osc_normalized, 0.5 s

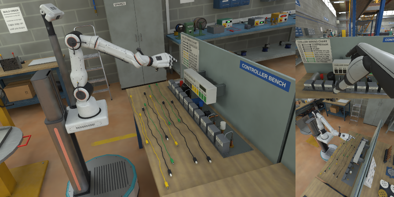R 689 32 402, 42 59 -69, 91 -24 35, 97, tips 21 -16 175, 22 143 178, 9 62 105, -14 57 94, -30 56 85. Base. Camera 282 -1368 912, 15 87 -47, 97 -22 -11

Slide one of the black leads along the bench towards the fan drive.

[-0.001, 0.168, -0.361, 0.047, 0.173, -0.265, -0.43, 0.000, 0.000, 0.000, 0.000, 0.000, 0.000, 0.000, 0.000, 0.000, 0.000, 0.000, 0.000, 0.000, 0.000, 0.000, 0.000, 0.000, 0.000]
